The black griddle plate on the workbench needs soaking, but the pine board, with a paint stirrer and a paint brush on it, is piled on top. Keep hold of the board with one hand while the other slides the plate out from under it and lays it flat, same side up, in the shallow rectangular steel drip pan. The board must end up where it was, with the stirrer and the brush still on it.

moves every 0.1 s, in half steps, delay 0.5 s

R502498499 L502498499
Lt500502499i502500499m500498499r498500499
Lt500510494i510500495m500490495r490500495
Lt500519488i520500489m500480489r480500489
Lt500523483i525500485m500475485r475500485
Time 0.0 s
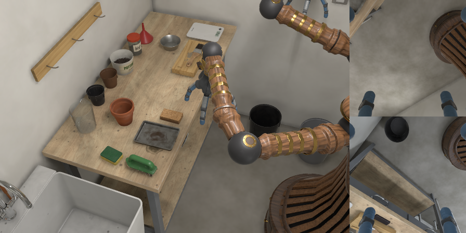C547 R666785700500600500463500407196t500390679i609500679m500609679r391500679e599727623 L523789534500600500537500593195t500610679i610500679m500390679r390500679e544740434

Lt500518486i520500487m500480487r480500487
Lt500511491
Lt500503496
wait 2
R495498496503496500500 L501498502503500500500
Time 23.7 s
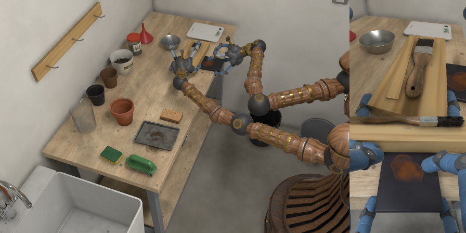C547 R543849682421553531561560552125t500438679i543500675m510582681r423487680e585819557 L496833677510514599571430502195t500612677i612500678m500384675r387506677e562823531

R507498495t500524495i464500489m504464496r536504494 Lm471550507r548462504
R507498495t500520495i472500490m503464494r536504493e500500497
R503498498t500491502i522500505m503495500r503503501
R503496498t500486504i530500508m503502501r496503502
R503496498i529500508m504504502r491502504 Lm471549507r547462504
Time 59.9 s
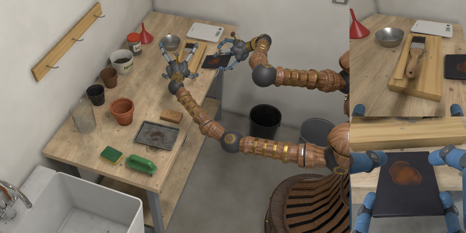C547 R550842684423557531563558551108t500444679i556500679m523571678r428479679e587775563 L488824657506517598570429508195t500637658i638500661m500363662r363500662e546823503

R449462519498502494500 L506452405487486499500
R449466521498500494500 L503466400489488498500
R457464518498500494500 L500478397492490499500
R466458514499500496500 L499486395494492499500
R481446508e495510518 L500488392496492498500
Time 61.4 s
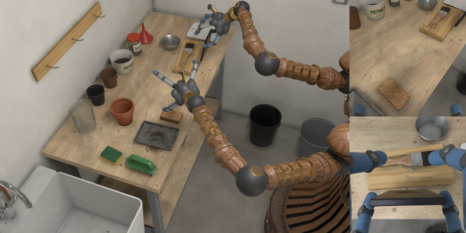C547 R525806690433569527572551547107t500444679i556500679m524570678r428479679e590765568 L487800575473542587556433550195t500637658i638500661m500363662r363500662e553770419

R463490413 L499490398493492497500
R463492413 L498490396494490499500
R465492412 L499490395496490498500
R465490412 L499490395496490498500
R463488413500498500500 L498490394496490498500
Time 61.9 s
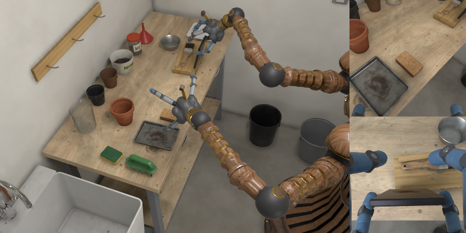C547 R514803668433569527572551547107t500444679i556500679m524570678r428479679e593766550 L486798544465545582549434557195t500637658i638500661m500363662r363500662e567768398

R462490414 L499490395496490498500
R460494416 L498490396493490497500e546508465
R457494415 L498490396493490497500e544508469
R457494418 L498490396496490498500e542512470
R455496419 L499492395496490498500e542510473
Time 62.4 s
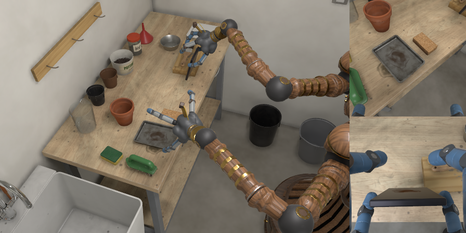C547 R502803643433569527572551547107t500444679i556500679m524570678r428479679e597771532 L484797514458550576542436564195t500637658i638500662m500363662r363500662e582770382

R452496419 L499490395496490498500
R453496420 L499490395494490499500
R453496420 L498492396493490497500
R453498420 L498490401496490498500
R452496419 L500490407496490498500
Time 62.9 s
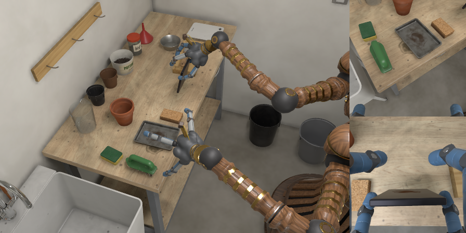C547 R489803619433569527571551548107t500444679i556500679m524570678r428479679e601776521 L482795484452553570534438571195t500637658i638500661m500363662r363500662e597773370

R452496419 L501492426496492498500
R453496420 L503494452497494500500
R453496423 L503496476
R455496422
R453496420
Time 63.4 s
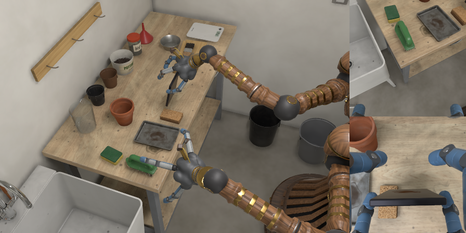C547 R474805596433569527572551548107t500444679i556500679m524570678r428479679e603781516 L481793454447557563526441576195t500637658i638500662m500363662r363500662e610776364

R455494422
R461492432
R471492442
R482492461
R491492477
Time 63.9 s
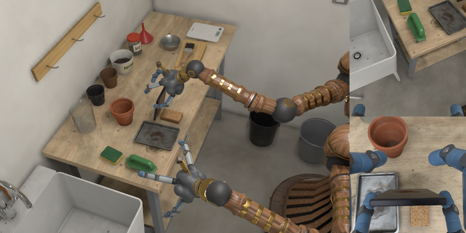C547 R459807573433569527572551548107t500444679i556500679m524570678r428479679e600786518 L480792442445559559522442578195t500637658i638500661m500363662r363500662e614777362

R499490491
hold
R508488501
hold
hold
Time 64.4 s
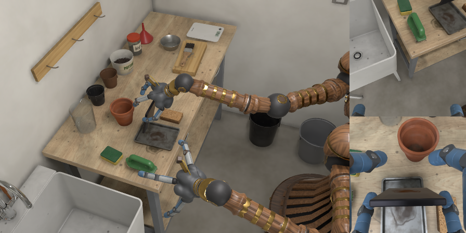C547 R447808555433569527572551548107t500444679i556500679m524570678r428479679e596787527 L480793442445559559522442578195t500637658i638500662m500363662r363500662e614776362

hold
L504496502
L505496507
hold
hold
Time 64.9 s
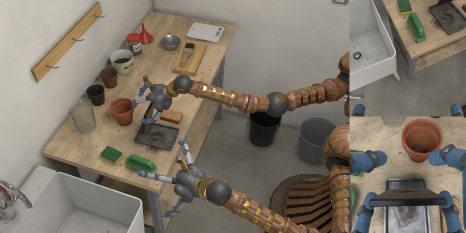C547 R446808554433569527571551548107t500444679i556500679m524570678r428479679e595787528 L480792442445559559522442578195t500637658i638500661m500363662r363500662e614776362

hold
hold
hold
hold
hold
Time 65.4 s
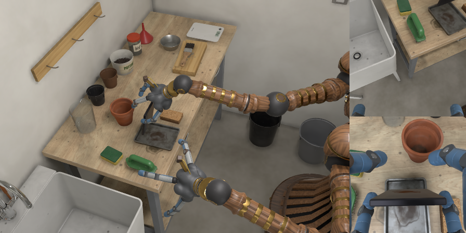C547 R446808554433569526571551548107t500444679i556500679m524570678r428479679e595787528 L480793442445559559522442578195t500637658i638500662m500363662r363500662e614776362

R507496500
R506506498
R507520495
R505528494500498500500
R507530495
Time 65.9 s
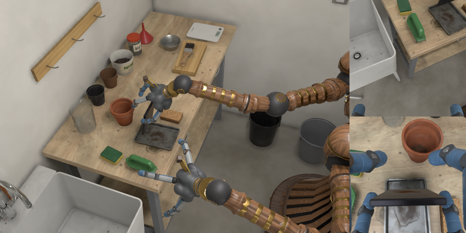C547 R446808554433569526571551548107t500444679i556500679m524570678r428479679e595787528 L480793442445559559522442578195t500637658i638500661m500363662r363500662e614776362

R508528497
R517522496
R524516495
R533508491
R541506488
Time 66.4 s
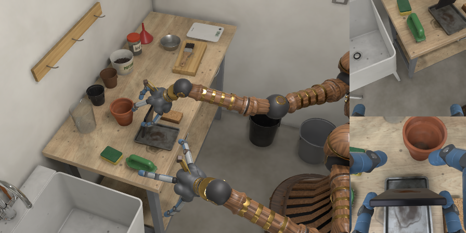C547 R445814553432569526571551549107t500444679i556500679m524570678r428479679e595790527 L480793442445559559522442578195t500637658i638500661m500363662r363500662e614776362

R542510487
R541514488500500497500
R539516489
R539518489
R537522491
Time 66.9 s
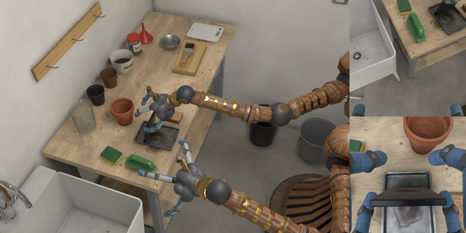C547 R449822551432569526570552549106t500444679i556500679m524570678r428479679e599795519 L480792442445559559522442578195t500637658i638500661m500363662r363500662e614776362

R535524490
R527528493
R518530497
R506536501
R498538504
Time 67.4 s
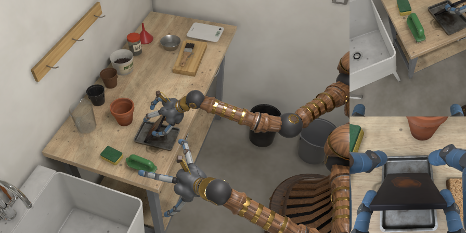C547 R459827548432569525570552549103t500444679i556500679m528567677r432475678e607799506 L480792442445559559522442578195t500637658i638500662m500363662r363500662e613776362

R496532505
R498524504
R501520502
R502518503
R502510503
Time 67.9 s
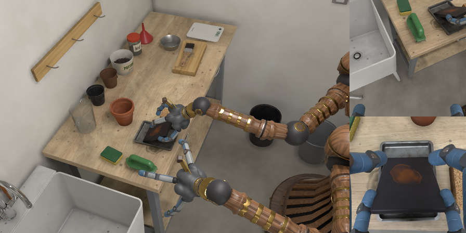C547 R465835545432569526571551549103t500444679i556500679m528566677r433474678e612804500 L480792442445559559522442578195t500637658i638500662m500363662r363500662e613776362

R501504502
R503498500
hold
hold
R501492502t500497500i503500500m447451483r549550483
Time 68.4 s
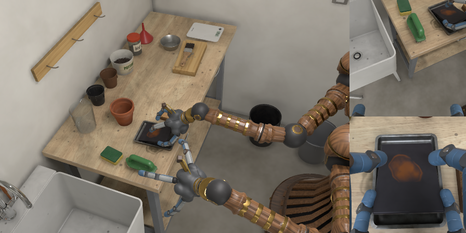C547 R463844546432569525571551549103t500444679i556500679m528566677r433474678e612808501 L480792442445559559522442578195t500637658i638500661m500363662r363500662e613776362

Rt500494500i506500500m447453484r548550483
R500492503m447454484r547550484
R500492503t500496500i505500500
R500490503t500496500i504500500m446456485r544550485
R500490503t500496500i504500500m446457485
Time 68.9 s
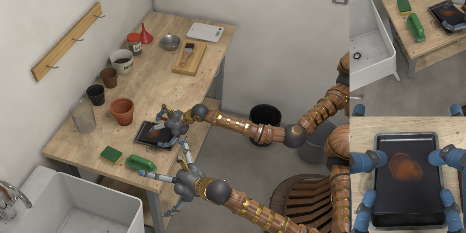C547 R463845546432569525571551549103t500444679i556500679m528566677r433474678e611809501 L480792442445559559522442578195t500637658i638500662m500363662r363500662e613776362

R500490503t500495500i505500500m446460486r541550486
R500492503t500497500i503500500
R500492503t500495500i505500500m446463488r537550488
R500490503t500497500i503500500r539550488
R500490503t500494500i506500500m448465489r535549489
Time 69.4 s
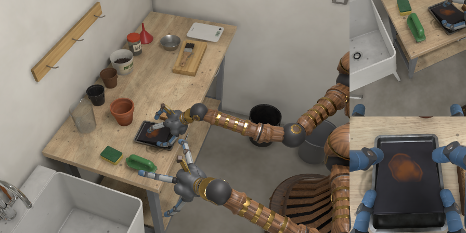C547 R462845546432569526571551549111t500437679i563500679m528567677r433475678e611809502 L480792442445559559522442578195t500637658i638500662m500363662r363500662e613776362

R500490503t500497500i504500500m450463489r537548489
R501492504t500494500i507500500m450466490r534547490
R500492503t500497500i503500500r537545490
R500490503t500494500i506500500m454467491r534544491
R501488502t500497500i503500500m456464491r537542491
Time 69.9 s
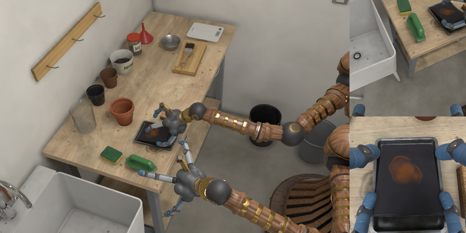C547 R461844547432569526571551549121t500431679i569500679m523571677r429478678e609808503 L480792442445559559522442578195t500637658i638500661m500363662r363500662e613776362

R501490502t500494500i507500500m457467493r534541493
R501490502t500498500i503500500m458464492r537540492
R501488502t500494500i507500500m458468494r533539494
R502486503t500498500i502500500m460464493r537537493
R502488503t500493500i507500500m461468495r532537495
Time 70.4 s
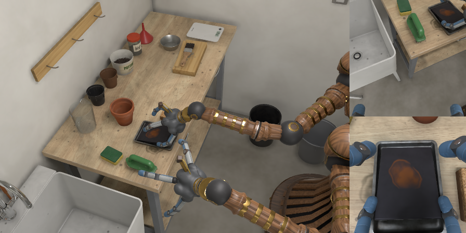C547 R459843548432569526571551549136t500423679i576500679m515579677r421486678e608808505 L480792442445559559522442578195t500637658i638500662m500363662r363500662e613776362

R501488502t500498500i502500500m462464494r537535494
R501488502t500493500i507500500m461469496r533536496
R501488502t500499500i502500500m464464495r537536495
R501488502t500494500i507500500m464468497r533536496
R504488502t500498500i502500500m464464495r537534495
